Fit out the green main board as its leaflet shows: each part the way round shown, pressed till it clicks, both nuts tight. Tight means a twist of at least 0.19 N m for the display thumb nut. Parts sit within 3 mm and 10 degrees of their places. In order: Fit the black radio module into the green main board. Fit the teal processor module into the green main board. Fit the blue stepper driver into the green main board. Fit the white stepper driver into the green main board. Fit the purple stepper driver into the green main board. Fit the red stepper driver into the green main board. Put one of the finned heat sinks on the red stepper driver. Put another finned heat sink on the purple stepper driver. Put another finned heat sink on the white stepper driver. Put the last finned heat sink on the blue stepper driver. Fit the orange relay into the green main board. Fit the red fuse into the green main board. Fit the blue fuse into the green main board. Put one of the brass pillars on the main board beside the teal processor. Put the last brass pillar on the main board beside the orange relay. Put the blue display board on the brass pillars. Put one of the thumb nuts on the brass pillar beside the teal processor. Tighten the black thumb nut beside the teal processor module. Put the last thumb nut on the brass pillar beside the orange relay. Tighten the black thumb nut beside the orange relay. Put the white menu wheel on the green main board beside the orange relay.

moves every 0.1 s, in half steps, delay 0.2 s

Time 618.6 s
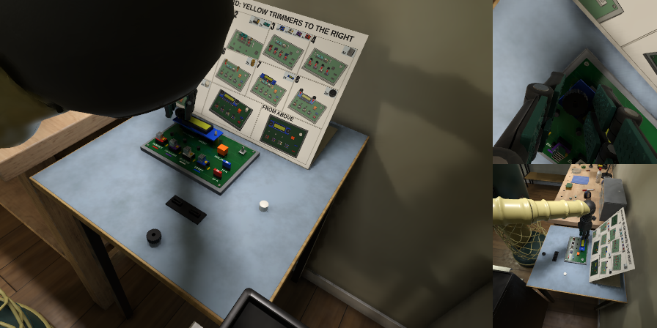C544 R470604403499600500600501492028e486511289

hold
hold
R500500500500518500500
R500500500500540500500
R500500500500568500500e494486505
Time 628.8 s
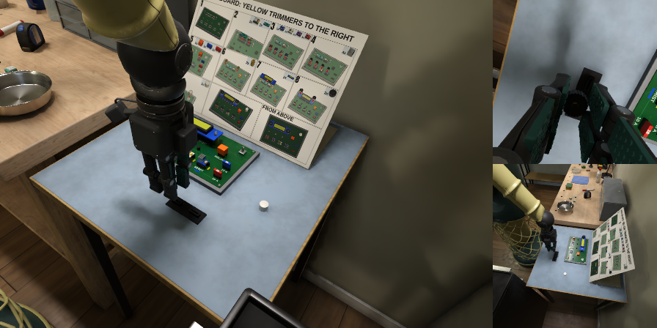C544 R475600342499600499547501588021e443446280

R511500533500400500500e558546461
R510500535501400498500e556548467
R510500535502402501500e553550470
R510500535502402501500e550552474
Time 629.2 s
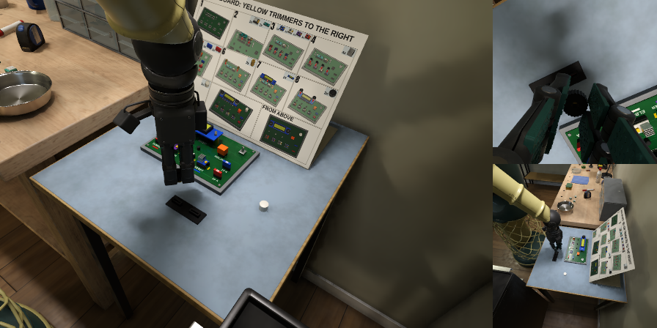C544 R478600349499600499474501597021e455454271

R511500533500400500500e546554479
R511500533500400500500e543552484
R508500534500400500500e541552488
R510500535502400501500e538550491
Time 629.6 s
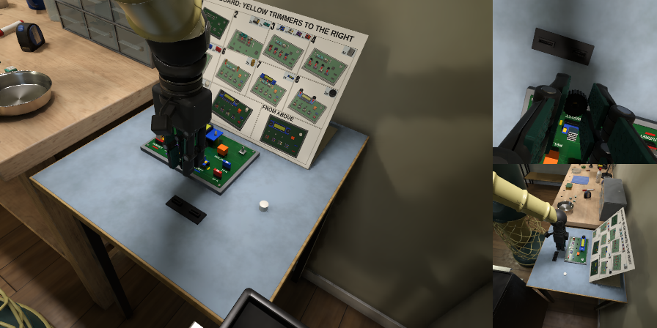C544 R481600357500600499411501545021e466466265

R511502533502400501500e533548494
R511500533503400499500e530548497
R508500534501400498500e529546501
R508500534500400500500e525544506
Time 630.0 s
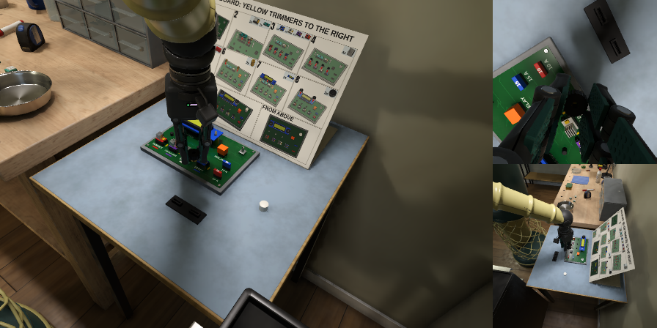C544 R483600364500600500404500472021e474476263

R510500535500400500500e523544507
R511500533502400501500e521542506
R511500533502400501500e520540508
R511500533500400500500e519540512
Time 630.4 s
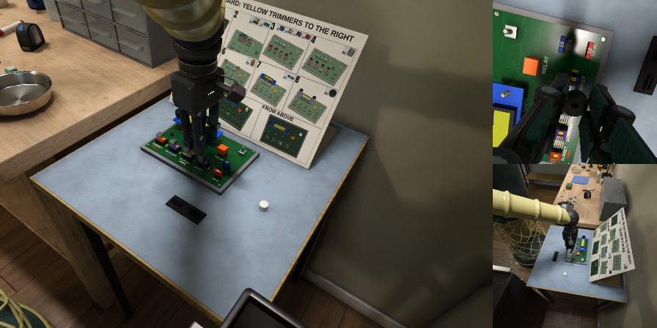C544 R485600370501600500441501420021e480486264

R510500535501400498500e516538515
R508500534500400500500e514536517
R511500533500400500500e514536517
R510500535502400501500e512534516
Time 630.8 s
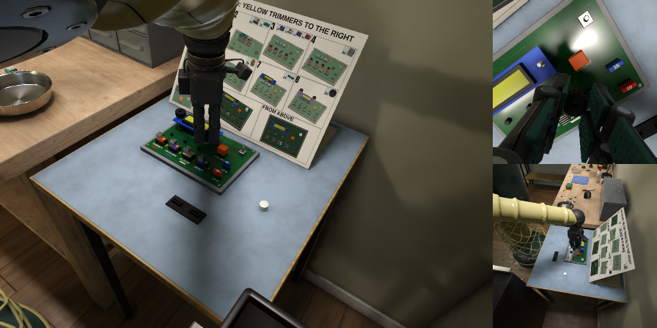C544 R488600378500600501520501402021e484495267

R510500535502400501500e511534520
R509500532500404500500e508532521
R508500528500418500500e507526519
R506500521503438499500e505518512
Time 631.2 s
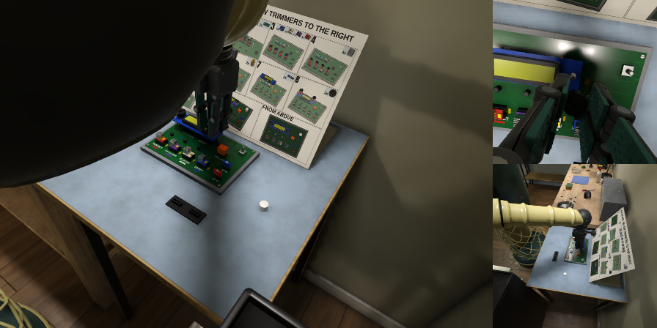C544 R491600385499600501576501435021e486502271

R503504511503464499500e504514508
R501510504500486500500
R499508502
hold
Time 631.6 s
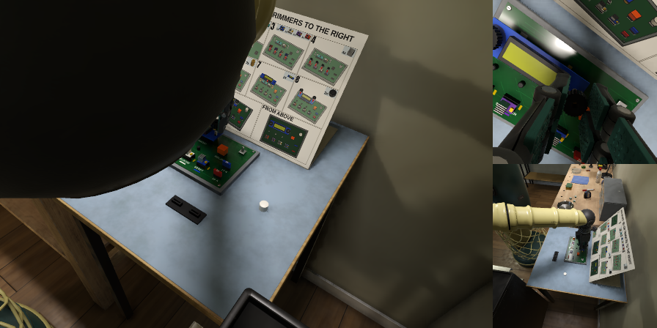C544 R492601389499600501597501477021e488507274

hold
hold
R500502500
R500504500500498500500
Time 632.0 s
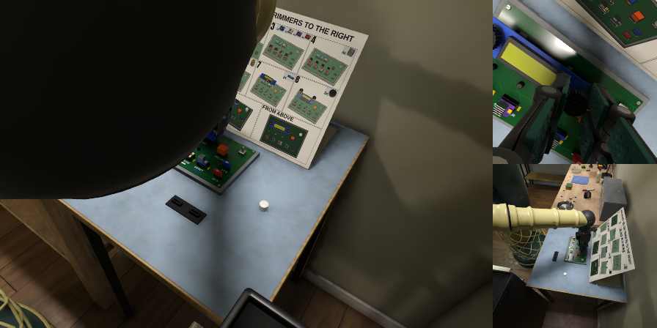C544 R492601389499600501597501477021e488507275

R500504500
R498506499
R498510499
R500512500
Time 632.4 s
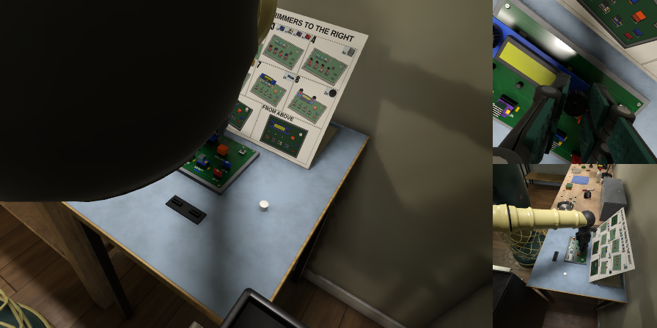C544 R492602389499600501598501478021e488508275

R500508500
R499504502
hold
hold
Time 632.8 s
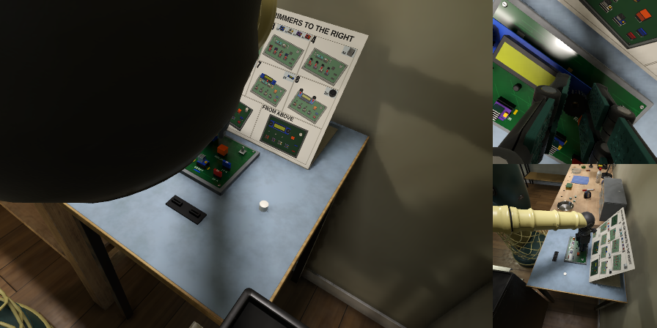C544 R492604389499600501598501478022e488508275

R500504500500520500500
R500504500500542500500
R500504500500570500500e494486506
R500504500500592500500
R500504500500604500500e490476512
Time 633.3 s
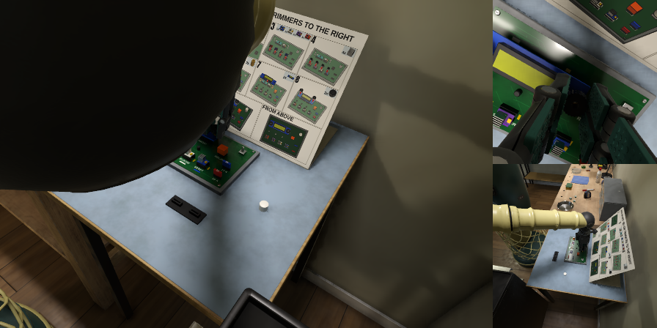C544 R492604389499600501593501464021e488507275

R500504500498606499500
R500504500498606499500e487474515
R500504500500606500500
R500504500500606500500e484470518
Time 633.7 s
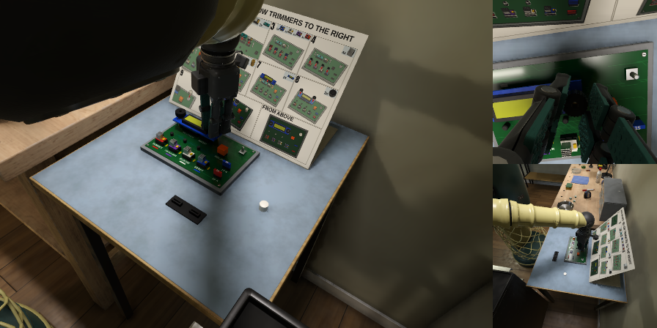C544 R492604389500600501546501411021e485501278

R500502500498606499500
R500502500498608499500e480468523
R500502500498608499500
R500502500498610499500
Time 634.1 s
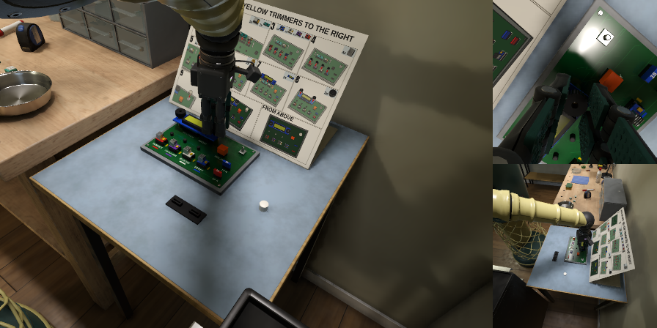C544 R492604389500600501470501405021e482495281

R500502500498610499500e472462529
R500502500498610499500
R500502500500612500500e469464532
R500502500500614500500
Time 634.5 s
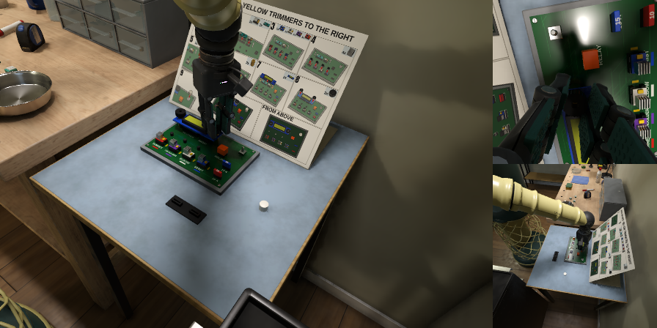C544 R492604390501600501415501448021e477487286

R500502500498616499500e463462539
R500502500498616499500
R500502500500616500500
R500502500498616499500e452464548
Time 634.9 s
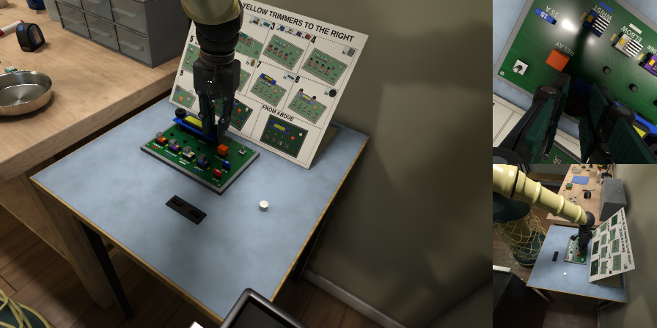C544 R492604390500600500404500528021e469479293

R500502500498616499500
R500502500498614499500
R500502500498614499500e444470554
R500502500498616499500
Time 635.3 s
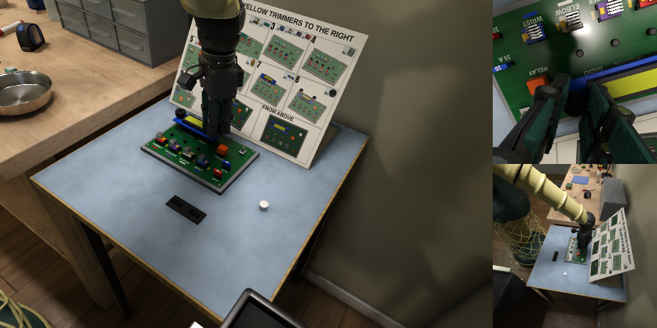C544 R492605390499600500470500595021e460471303

R500502500498616499500e441478555
R500502500498616499500
R500502500498616499500
R500502500496614499500e435490562
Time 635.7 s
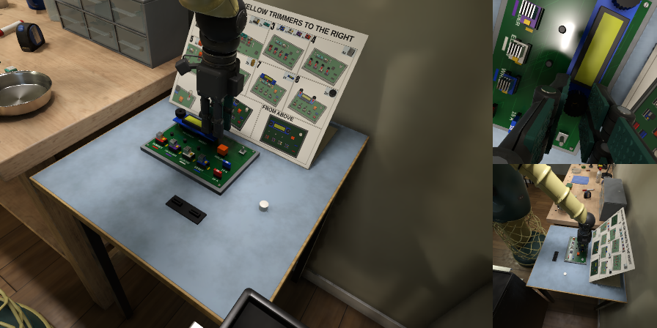C544 R492605390498600501553501585021e448465314

R500502500496614499500
R500502500498616499500
R500502500498616499500e436502560
R500500500498610499500
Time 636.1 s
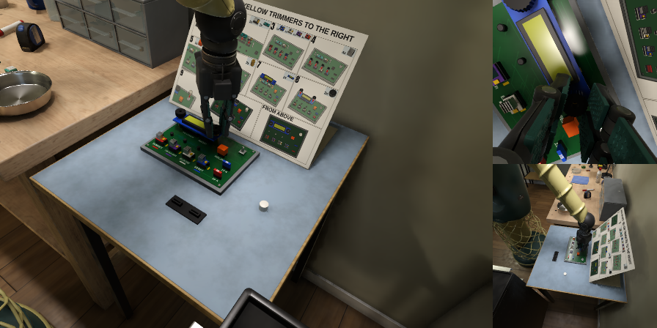C544 R492605389498600501599502515021e435463326

R500500500498584499500
R500500500498556499500
R500500500498528499500
hold
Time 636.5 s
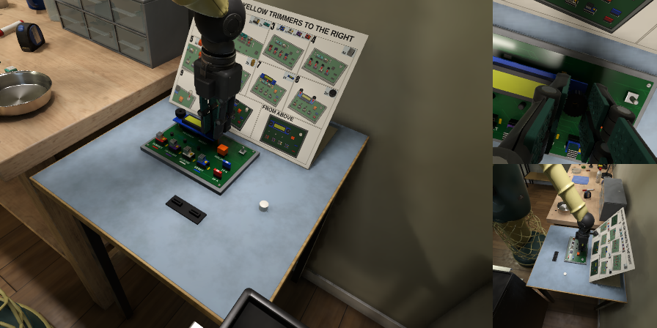C544 R491605389498600502584502447021e423464337

hold
R500500500499500497515
R500500500499500497509
hold
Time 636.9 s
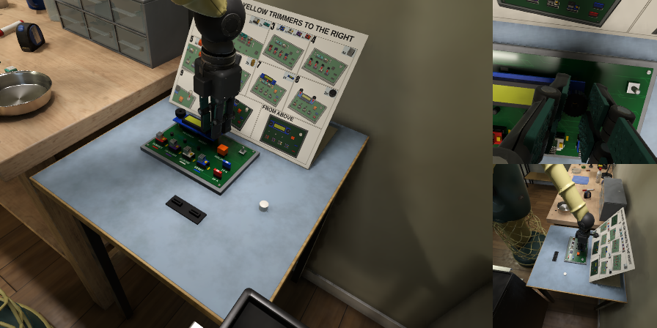C544 R491605389499600502573502432021e421464339

hold
R500500500500496500500
R500500500500482500500e517498486
R500500500500460500500
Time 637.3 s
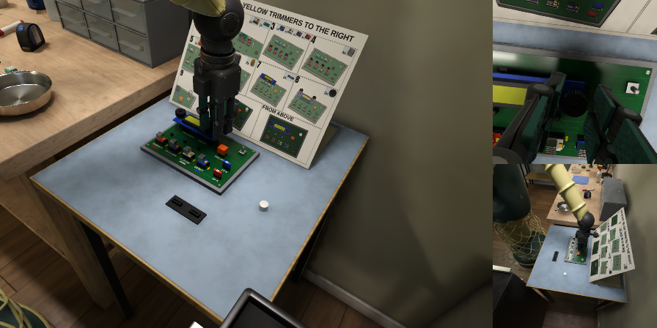C544 R492605389500600501573501432031e420464340

R500500500499428502500
R500500500499400502500
R498500499500386500500e564494442
R498500499500384500500
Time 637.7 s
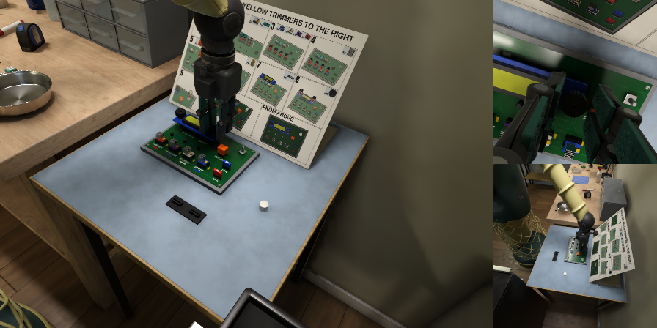C544 R492605389499600501590501457031e426463335

R500498500500386500500
R499498502500386500500e562510442
R499498502499386502500
R500500500499386502500
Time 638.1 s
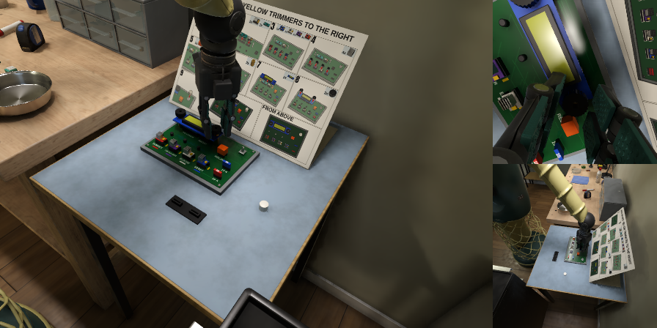C544 R492605389499600500591501540031e438463323

R500500500502384501500e561520444
R497500501502384501500
R501500498500386500500e558528447
R500500500500386500500
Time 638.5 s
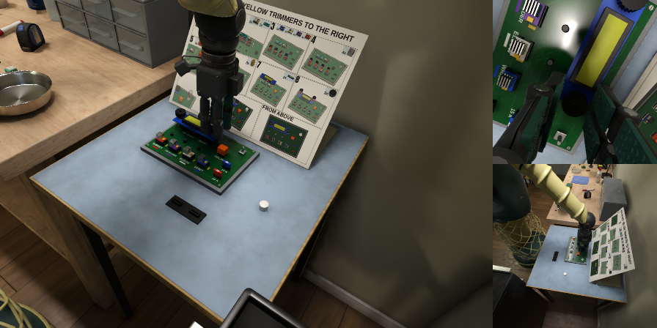C544 R492605390499600499529501596031e451466311

R498500499499386502500
R498500499500384500500e550538453
R500500500500384500500
R500500500500386500500
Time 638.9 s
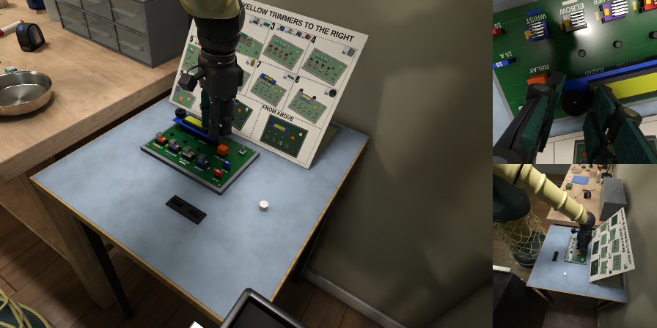C544 R492605390500600499455500590031e462473300

R500500500500386500500e542542461
R497500501500386500500
R500500500500386500500e536544465
R500500500500388500500
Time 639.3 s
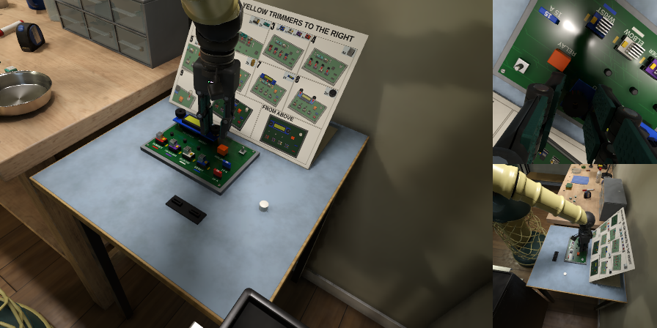C544 R492605390501600499403501524031e472481291

R498500499499390502500e530540472
R498500499500392500500
R500500500500392500500e524538476
R500500500500394500500
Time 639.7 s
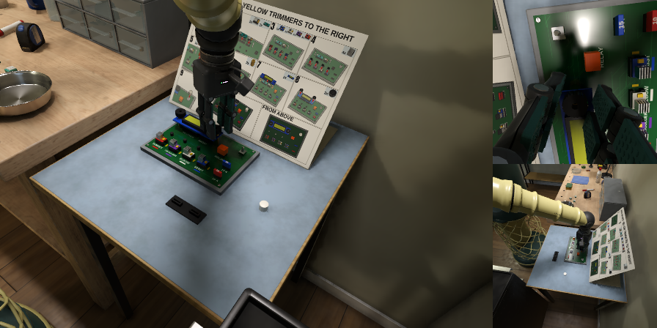C544 R492604389501600500417501444031e479490284

R500500500500396500500e520538481
R498500499500396500500
R497500501499394502500
R499500502499394502500e515532486
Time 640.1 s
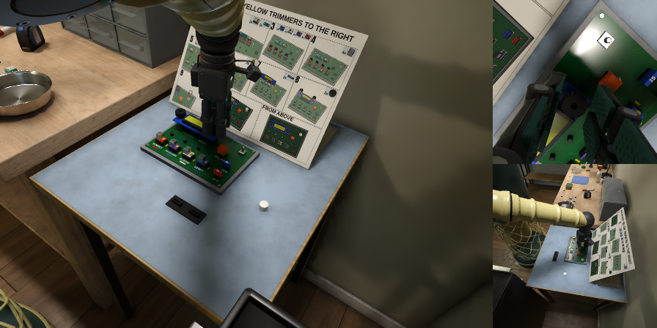C544 R492604389501600501483501401031e483498280

R500500500500396500500
R501500498500396500500e513530485
R497498501500400500500
R499500502500420500500
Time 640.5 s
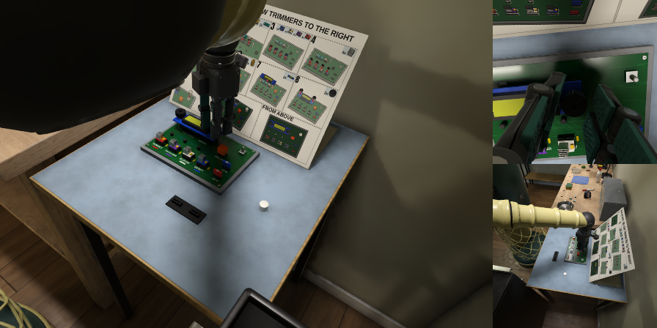C544 R492604389500600501558501418031e486504277

R499500502500446500500e506516494
R500500500500472500500
R500500500500490500482
hold
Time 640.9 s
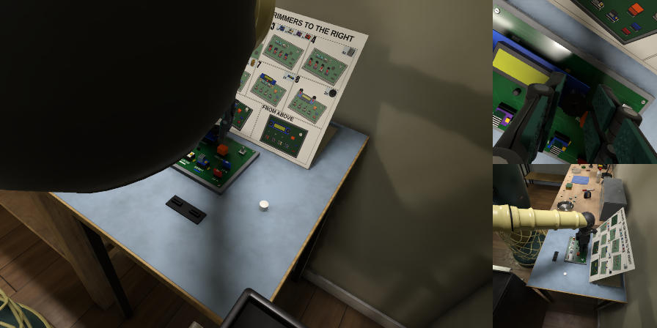C544 R492604389500600501596501474031e488508275

hold
hold
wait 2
R500498500500520500500
R500498500500542500500
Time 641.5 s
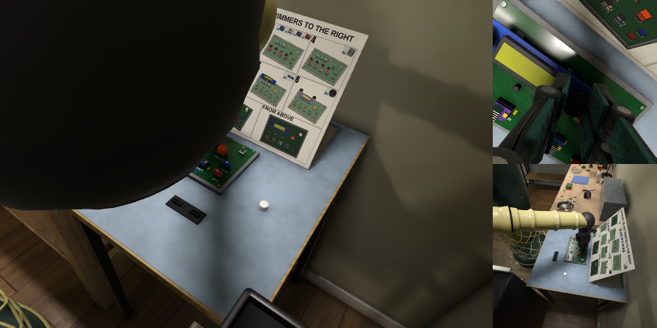C544 R492604389499600501598501478022e488509275

R500500500500568500500e494484505
R500500500500590500500
R500500500500602500500e489474509
R500500500500606500500
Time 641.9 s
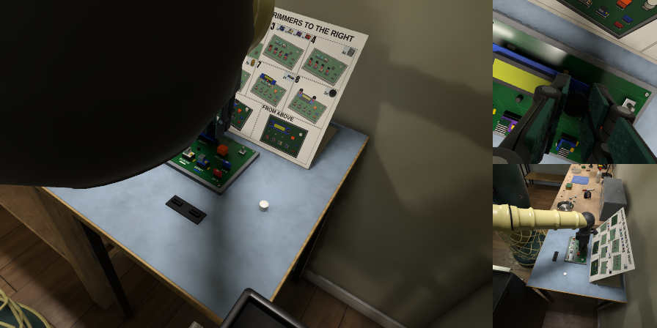C544 R492604389499600501591501458022e488507276

R500500500500606500500e488472511
R500500500498604499500
R500500500498604499500e485470516
R500500500499606497500
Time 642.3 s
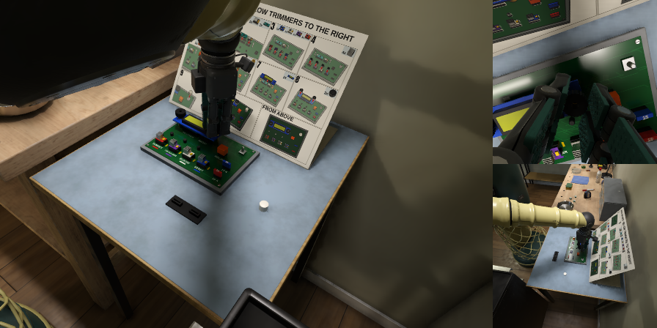C544 R492604389500600501528501404021e485501278

R500500500498610499500e479464521
R500500500498610499500
R500500500498610499500e476464524
R500500500498608499500
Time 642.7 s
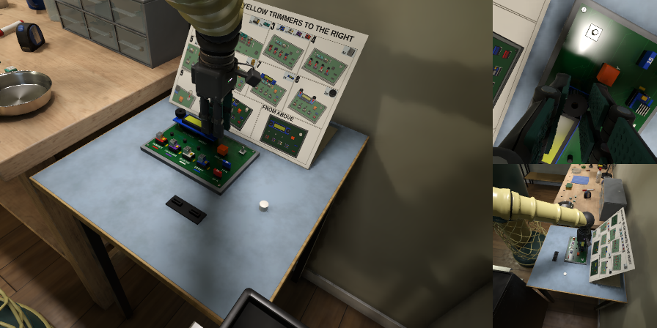C544 R492604389500600501461501408021e481494282

R500500500498610499500e472462529
R500500500498612499500
R500500500498614499500e464460535
R500500500498614499500
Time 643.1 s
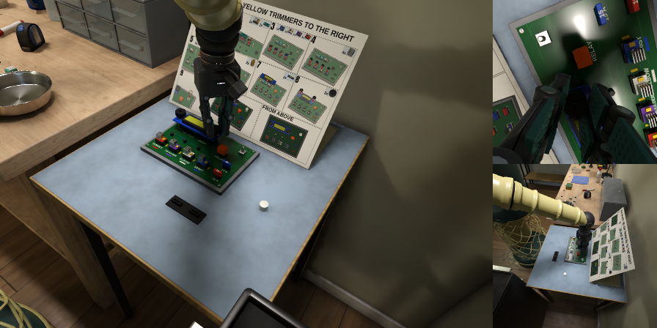C544 R492604389500600501406501466021e476486287

R500500500498614499500e458460539
R500500500498614499500
R500500500498614499500e452462546
R500500500498616499500
